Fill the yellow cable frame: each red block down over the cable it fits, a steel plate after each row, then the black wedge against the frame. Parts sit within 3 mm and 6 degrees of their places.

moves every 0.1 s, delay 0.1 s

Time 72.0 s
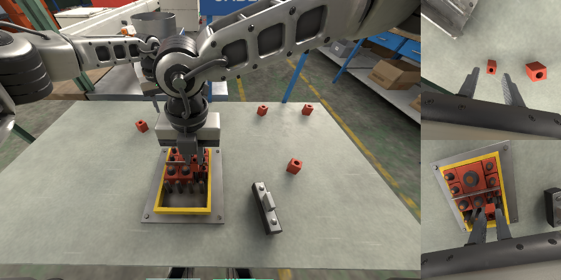C548 R490575300500600500600500499017e559499302 L455590371500600500409500458043e424522306 E500549

R501512500 L500514500500497500500
R500513500 L500512500
R500515499 L499508500500499500500
R500516500 L500505500500499500467
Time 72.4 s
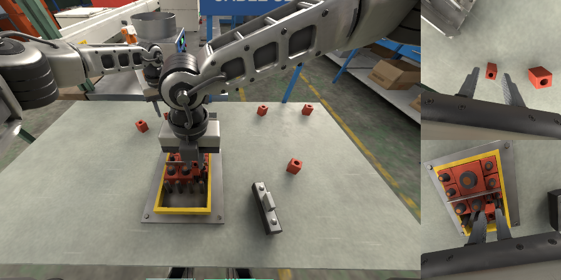C548 R490581300500600500600500499017e558501303 L455595371500600500411500455043e425525307 E500549

R500514500
R500511500
R500507500
hold
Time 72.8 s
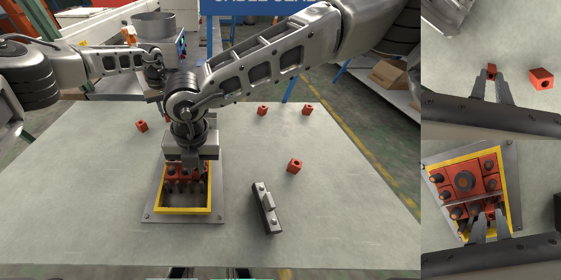C548 R490587300500600500600500499017e557504305 L455596371500600500411500455017e425526307 E500549

hold
hold
R500500500500500500510
R500500500500500500506
hold
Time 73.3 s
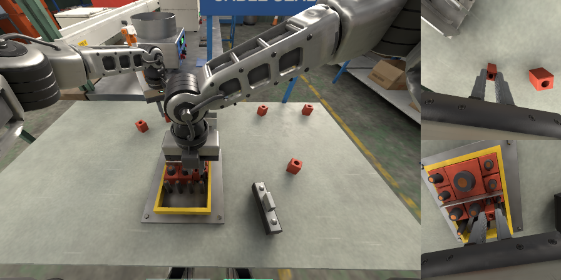C548 R490587300500600500600500499027e557504305 L455596371500600500411500455017e425526307 E500549

hold
R500498500
R500495500
R504490503501501500530 L500493500
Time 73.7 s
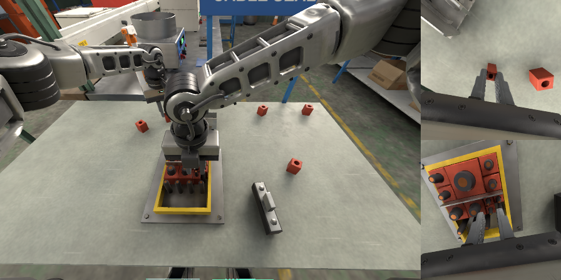C548 R490586300500600500600500499023e557504304 L455596371500600500411500455017e425526307 E500549

R511485508503502500500 L500481500
R524484517504502500500 L502465497500497500500
R539487528504503500500 L504452493500491500500
R549493535504503500500 L510451482500485500500e489466491
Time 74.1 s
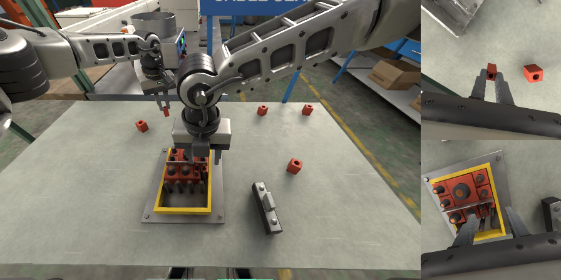C548 R498580306500600504600500496053e563500303 L455585370500600500413500451017e424521306 E500549

R552498537504503500500 L519461467500482500500
R552500536504503499500e542501485 L525476456500481500500
R551500537504504499500 L528489451499481500500
R551500538505504499500 L529497449499481500500
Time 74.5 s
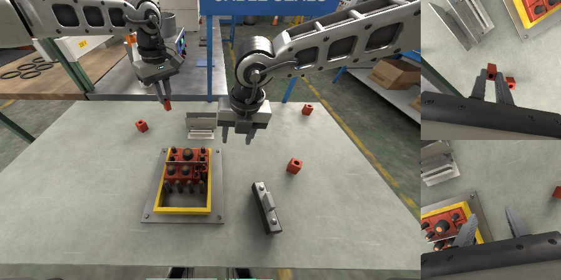C548 R520579322501599510600500491053e583501297 L464570355500600501429501430017e418507301 E500549

R552500537505503499500 L530500448499481500500
R552500537505503499500 L531501448499480499500e501483493
R551500537504503499500 L531501448500480499500
R551500537504504499500 L531501447500481500500
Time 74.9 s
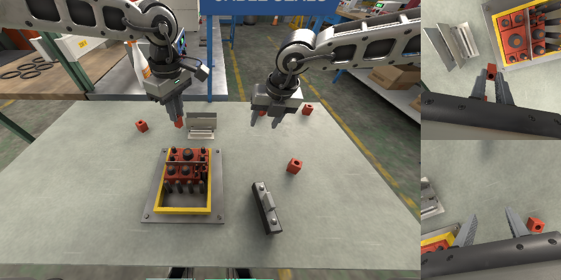C548 R546579341502598517599500485053e600505289 L479570329500600501456501410017e416498297 E500549

R551500537505504499500e515507490 L531501447499481500500
R551500537505503499500e511505492 L529503450499481499500
R551500537505503499500 L527506453499481499500
R551500537504504499500 L522510462499482500500
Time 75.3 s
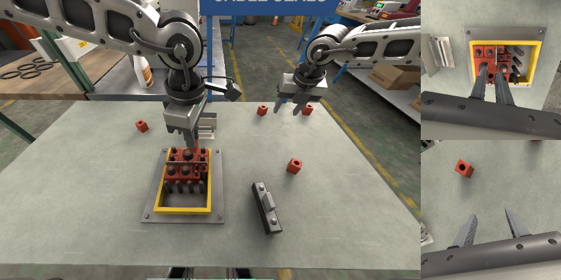C548 R569579357504597524598501480053e606509285 L491571307500600500483500402017e425492296 E500549

R552500537504504499500 L514512477500484500500
R551501537505503498500 L506510490500489500500
R550501537505503498500
R547506536505503499500 L500501500
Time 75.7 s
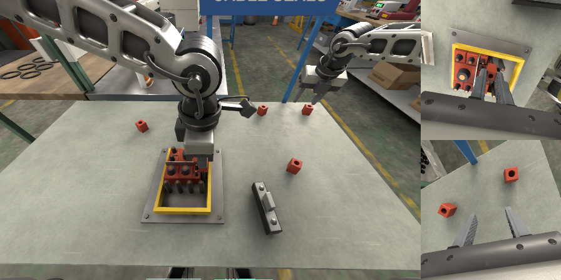C548 R589579371507596529597500476053e606513287 L495575300499600500499500400017e430490297 E500549

R543515533505504499500
R531520524505503499500
R515520513504502499500
R504515505503502499500
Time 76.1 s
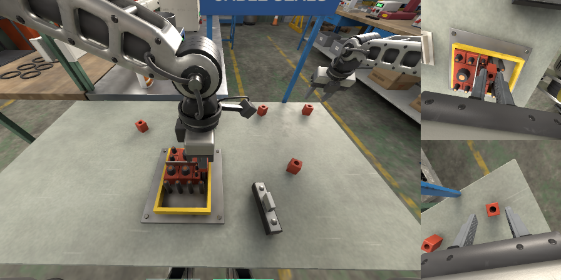C548 R606586382510594534596501471053e601521292 L495575300499600500499500400017e430490297 E500549

R500507502
hold
hold
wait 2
R499507500 L500505500
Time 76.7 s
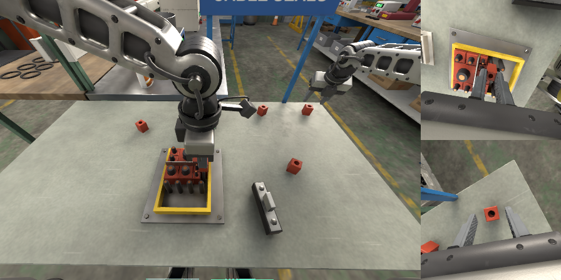C548 R607589383511593536595500470053e601523293 L495575300499600500499500400017e430490297 E500549

R498514499500499500500 L500510500
R499516499 L500512500500500499500
R500513500500499500500 L500513500e503502502
R500509500 L499514500
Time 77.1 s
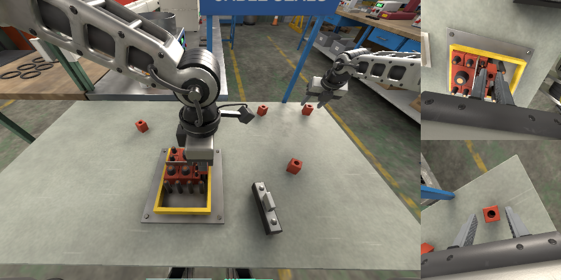C548 R606594383511593536596500471053e600526293 L495579300500600500499500400017e430492298 E500549

R500505500500499500466 L500515500
L500515500
L500512500
L500507500
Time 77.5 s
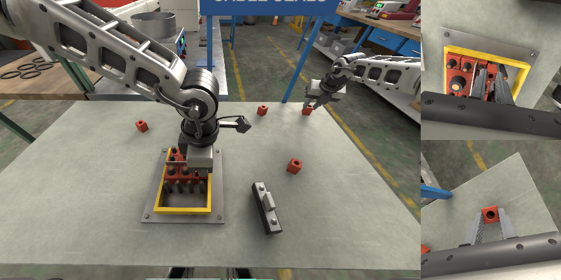C548 R606596383510593536596500472027e600527294 L495586300500600500499500400017e432494300 E500549

hold
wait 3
L500500500500500500510
L500500500500500500506
hold
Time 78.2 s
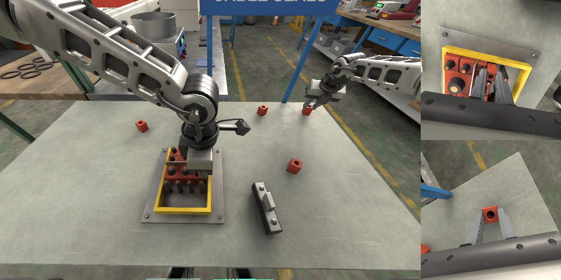C548 R606596383510593536596500472026e600527294 L495587300500600500499500400017e433495300 E500549

hold
L500498500
L500496500
L500491505
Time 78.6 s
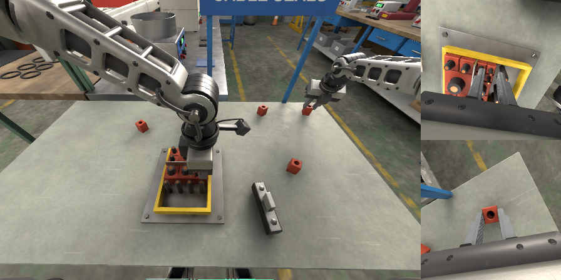C548 R606596383510593536596500472026e600527294 L495587300500600500499500400023e433495300 E500549

L499486513
L498486527
L497490543
L496495554
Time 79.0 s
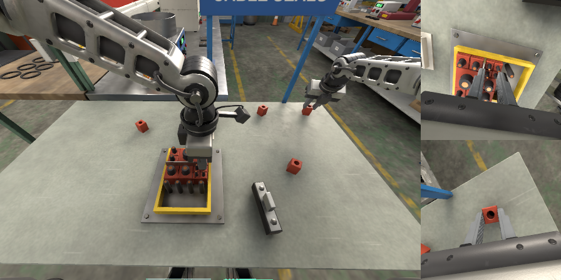C548 R606596383510593536596500472026e600527294 L494582307500600500499500400023e430494299 E500549

L495498557
L495500557e509514508
L496500556
L496500555
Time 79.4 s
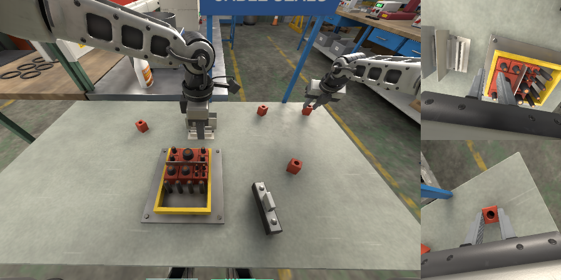C548 R606596383510593536596500472026e600527294 L492580334500600500499500400023e432503303 E500549

L496502552
L497503543
L499503529
L500502516
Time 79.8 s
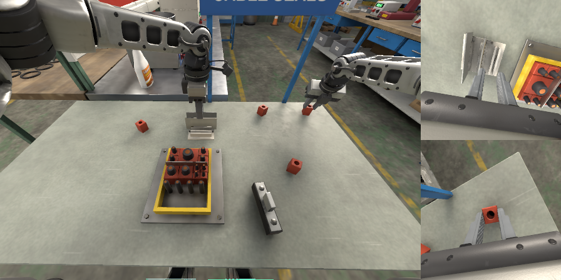C548 R606596383510593536596500472026e600527293 L491581353500600499499499400023e438509306 E500549

L500501506
hold
hold
L500508501
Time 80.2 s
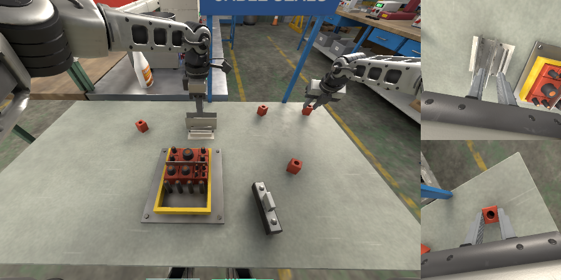C548 R606596383510593536596500472026e600527294 L491581357500600500499500400023e441511307 E500549

L501515501
L501518500
L500515500
L500513500
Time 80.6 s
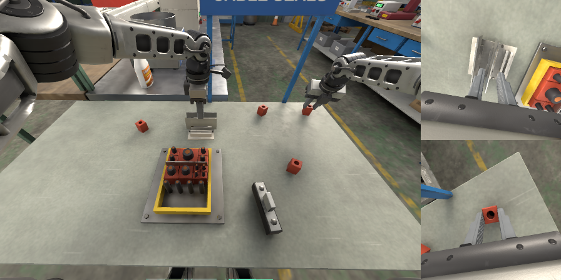C548 R606596383510593536596500472026e600527294 L491587357500600500499500400023e441515308 E500549

L500510500
L500507500
L500504500
hold
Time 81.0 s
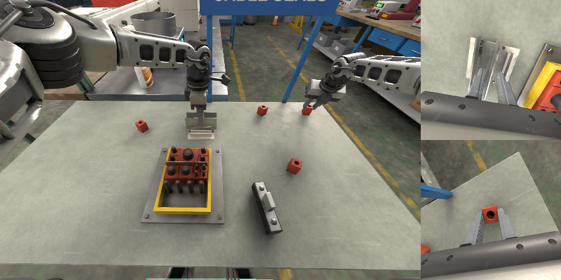C548 R606596383510593536596500472026e600527294 L491591357500600500499500400023e441517308 E500549

hold
L500500500500500500477
hold
hold
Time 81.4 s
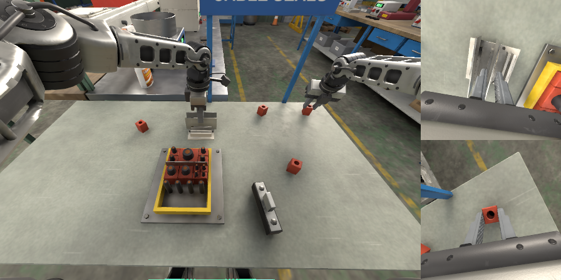C548 R606596383510593536596500472026e600527294 L491591357500600500499500400003e441517308 E500549

hold
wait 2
L501486500
L500471499
L499454493
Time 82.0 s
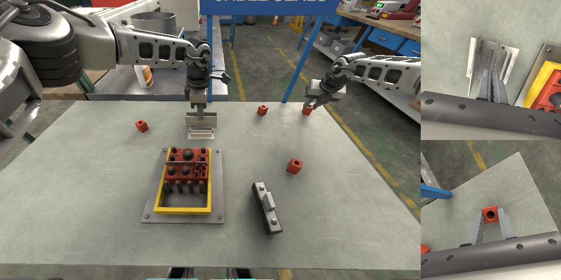C548 R606596383510593536596500472026e600527293 L491587357500600500499500400004e441516308 E500549

L498447483e488464490
L496457465
L493474448
L491488439
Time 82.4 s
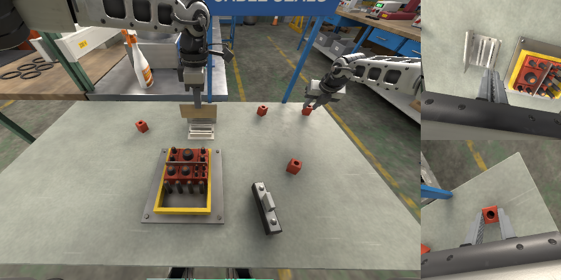C548 R606596383510593536596500472026e600527294 L489569346500600501499501400004e435502304 E500549

L491496437e471479481
L491500436e476482482
L491501436e480484483
L492504439e485486485
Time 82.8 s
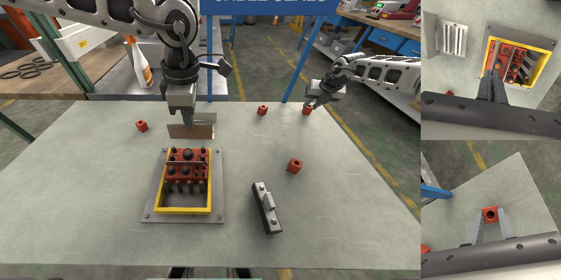C548 R606596383510593536596500472026e600527294 L485567318500600501499501400004e421492295 E500549

L493508445
L495511462
L497512480
L499509492
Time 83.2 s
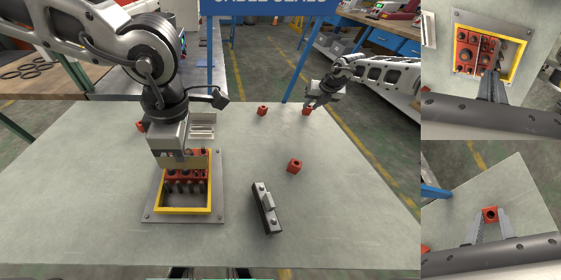C548 R606596383510593536596500472026e600527294 L483570298500600501499501400004e416488290 E500549

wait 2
L500499500
L500500500
L500505500
L500511499
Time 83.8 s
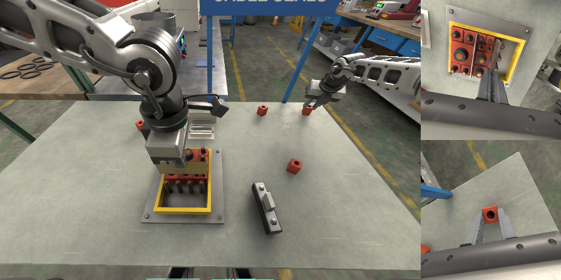C548 R606596383510593536596500472026e600527294 L482572297500600500499500400004e417488291 E500549

L500515499
L500517500
L500516500
L500514500
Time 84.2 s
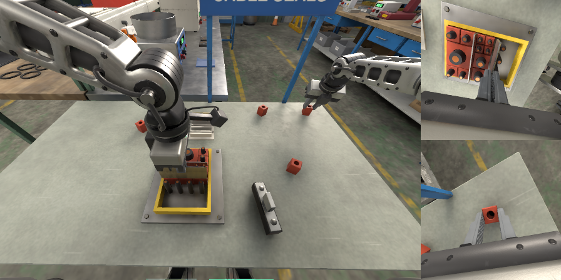C548 R606596383510593536596500472026e600527294 L482579297500600500499500400004e418491293 E500549

L500514500e506503504
L500514501
L500510501
L500506501
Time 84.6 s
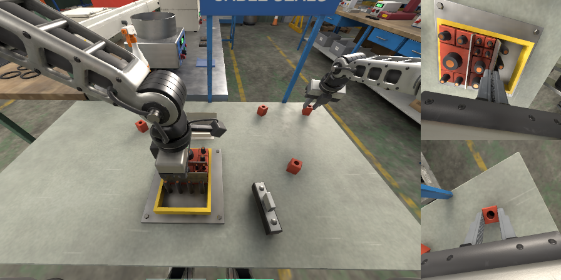C548 R606596383510593536596500472026e600527294 L482585297500600500499500400004e420493296 E500549

L500503500
hold
hold
hold
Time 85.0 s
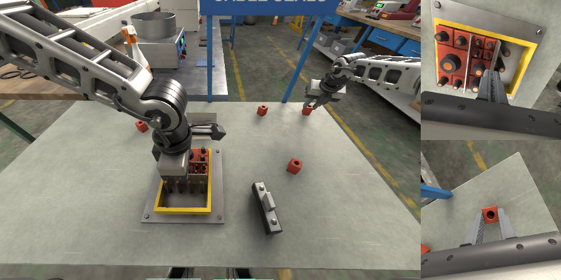C548 R606596383510593536596500472026e600527294 L482587297500600500499500400004e421494296 E500549

L500500500500500500510
L500500500500500500505
hold
hold
hold
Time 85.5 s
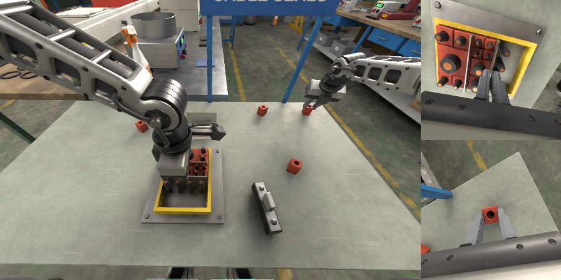C548 R606596383510593536596500472026e600527294 L483587297500600500499500400007e421494296 E500549

hold
R500486500 L500498501
R499470499500499500500 L500495501
R493453495500493500500 L499491500
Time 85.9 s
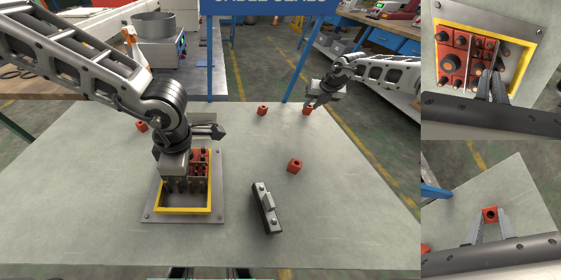C548 R606594383510593536596500472026e600526293 L482587297500600500499500400007e421494296 E500549

R484446489500486500500e513470485 L499487500
R471454478500482500500 L500483500
R458471468500480500500 L499481501500501500540
R451487463499479500500 L493488509500504501540
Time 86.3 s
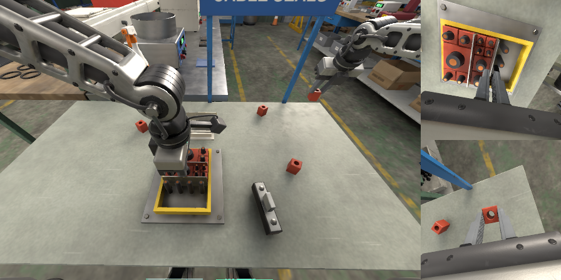C548 R599574378504593537599500490026e607515286 L482581298500600500499500400007e419492294 E500549

R447496461499479500500 L485496519500507501540
R446500460499479500500 L474501531500509500514
R446501460500479501500 L467502539500510500500
R446501460500479501500e504496492 L464502542500510500500e475514492
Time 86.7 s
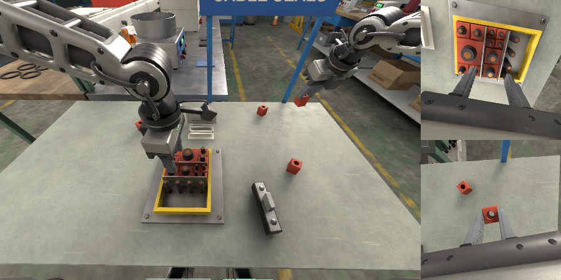C548 R576570361493593536598499521026e613512277 L476578306500600500489500401053e411494292 E500549

R446501460499479501500e500494497 L464502543500511500500e480512493
R446501460499479500500e497495502 L464501543500511500500
R446501460499478500500e495496506 L464501543500511500500
R446501460499478501500e492495509 L464502543501511501500
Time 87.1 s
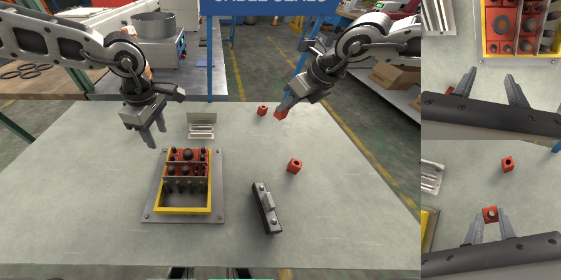C548 R553570343482593532586499551026e614510275 L460579325500600500474500404053e402500289 E500549

R446500460499479501500e487492513 L464502543501511501500
R447500460500479500500 L465503542500511500500
R447500461500479500500 L466506542500511500500
R446501461499479501500 L469514538501511500500
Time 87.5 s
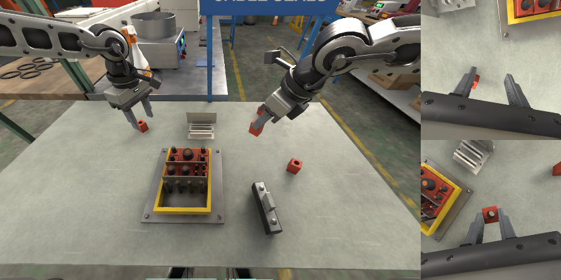C548 R527570324472593524562499579026e606505283 L442580346500600499457499410053e400508291 E500549

R446500460499479501500e469489524 L475520532501511500500
R447500460500479501500e462488524 L485521520501509501500
R448501460500479500500 L494517508501507501500
R450504462499479500500 L499510502501505500500
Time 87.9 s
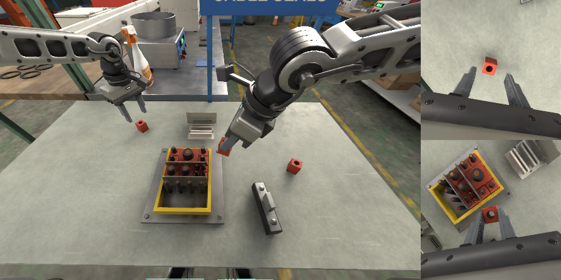C548 R503570306466593513534499594026e590501294 L433588357500600500444500417053e402514295 E500549

R455507466500480501500
R469510477500482501500 L501500501500500500500
R484511488500486501500 L501499500
R494508496499492501500
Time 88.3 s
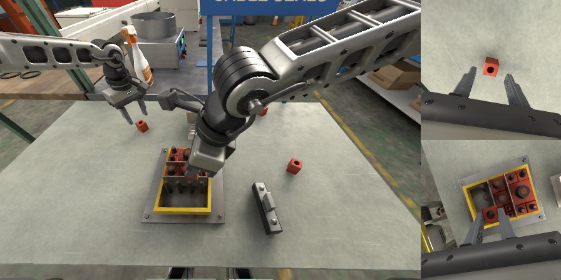C548 R488573294464593503508500600026e577502300 L432590357500600500442500419053e402515295 E500549

hold
R500500500
hold
L500501500
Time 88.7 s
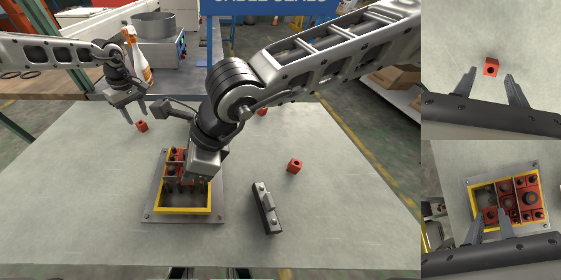C548 R486575293463593500501501600026e575504302 L432590357500600500442500419053e402515295 E500549

R501505501 L500506500
R501510501501500500500 L500512500
R501512500 L500513500
R501512500e495502501 L500512500
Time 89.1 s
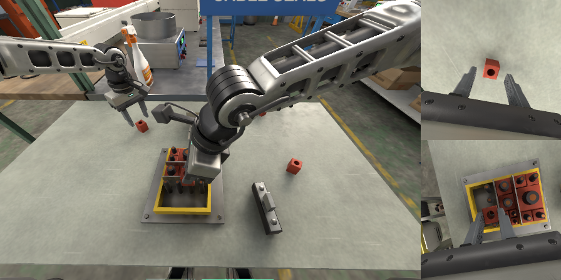C548 R486578293463593501501500600026e575505302 L432593357500600500442500419053e402516295 E500549

R500514500 L500508500
R500516500 L500505500500501500466
R501517500
R500513500 L500501500500500500500
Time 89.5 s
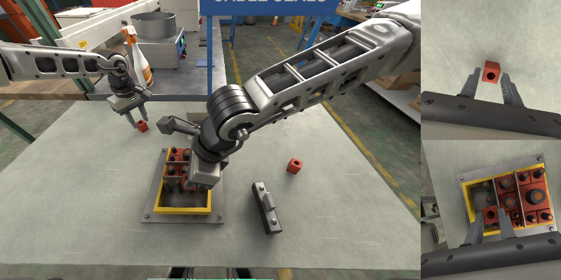C548 R486584293462593501501499600027e574507303 L432596357500600500441500419028e403518296 E500549

R500507500
R500502500500500499500
hold
hold
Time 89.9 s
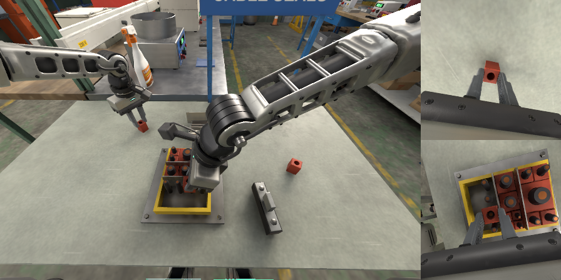C548 R486587293463593501501500600028e573509304 L432596357500600500441500419027e403518296 E500549

hold
hold
R500500500500500500510
R500500500500500500505
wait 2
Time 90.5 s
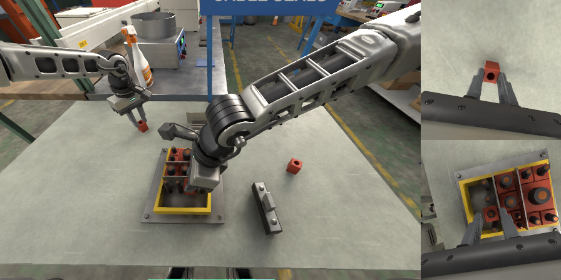C548 R486587293463593501501500600033e573509304 L432596357500600500441500419027e403518296 E500549

R500498500
R500495500
R505491501
R513486503
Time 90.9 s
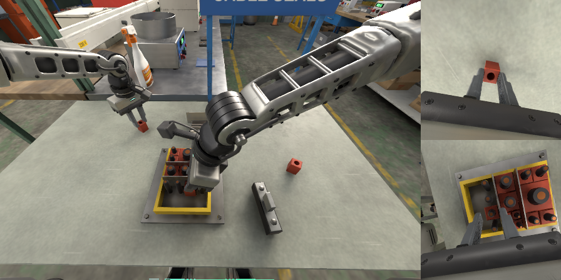C548 R486585293463593501501500600033e573509304 L432596357500600500441500419027e403518296 E500549

R527486507500502499500
R544490511500506496500
R555494513499508494520e545494475
R557498513499510493500e544496472
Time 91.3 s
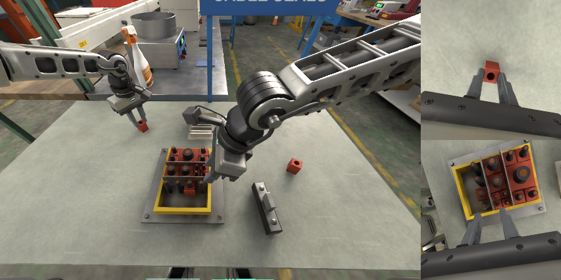C548 R501580297467594503507499600033e586506298 L432596357500600500441500419027e403518296 E500549

R558500514499511492500e541500471
R558501514498511492500e538503469
R558501514498511492500
R559500514498511491500
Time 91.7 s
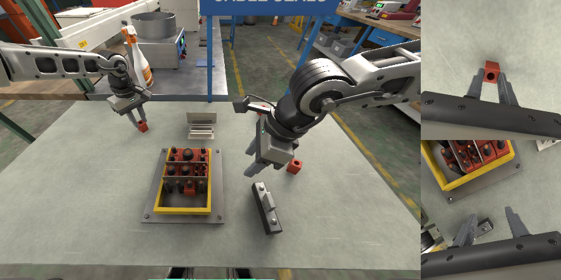C548 R527580303477597505523500597053e604506285 L432596357500600500441500419027e403518296 E500549

R559501514498511491500
R558502514497511492500e524509470
R555508514497511492500e518510476
R550516513497511492500e513516484
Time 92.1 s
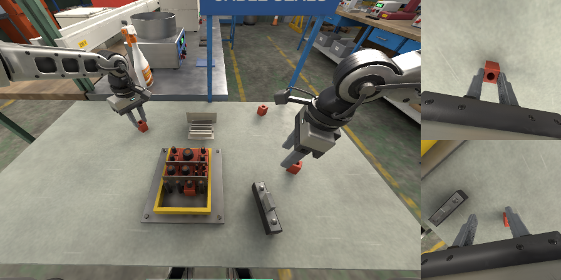C548 R554581309491599504541500591053e619512268 L432596357500600500441500419027e403518296 E500549

R538522509497510493500e507516493
R520521505497508494500e499507504
R507515502498506495500e496501508
Re498502505
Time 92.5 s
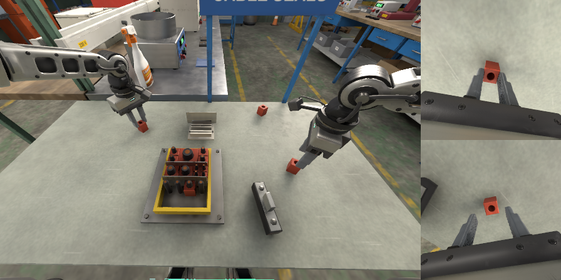C548 R565589311499600500551500586053e620516267 L432596357500600500441500419027e403518296 E500549

hold
hold
hold
R500506501
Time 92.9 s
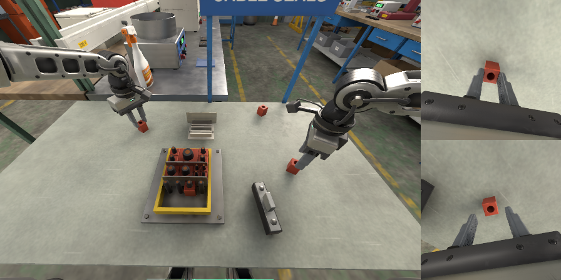C548 R565590312500600500552500585053e620516268 L432596357500600500441500419027e403518296 E500549

R500512501500499500500
R499514500
R499512500
R500508500
